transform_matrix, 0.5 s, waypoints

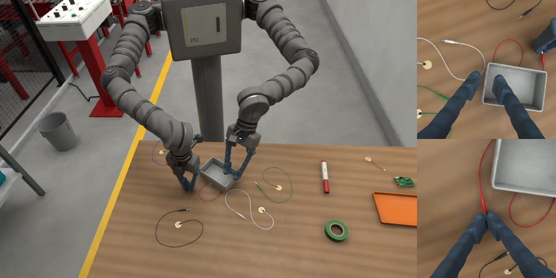R 659 -153 19, 0 0 -100, 50 87 0, 2. L 675 1 77, 29 -31 -91, -73 -68 0, 22. Camera 1203 -97 806, -69 4 -72, 13 99 -7
right matrix: -0.867 0.498 0.004 0.659 0.498 0.867 -0.003 -0.153 -0.005 0.000 -1.000 0.019; gripper: 0.002
left matrix: 0.616 -0.734 0.287 0.675 -0.666 -0.680 -0.308 0.001 0.421 -0.001 -0.907 0.077; gripper: 0.022

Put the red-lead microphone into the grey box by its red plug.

right gripper: 0.001
left matrix: 0.616 -0.733 0.288 0.675 -0.665 -0.680 -0.308 0.001 0.421 -0.002 -0.907 0.031
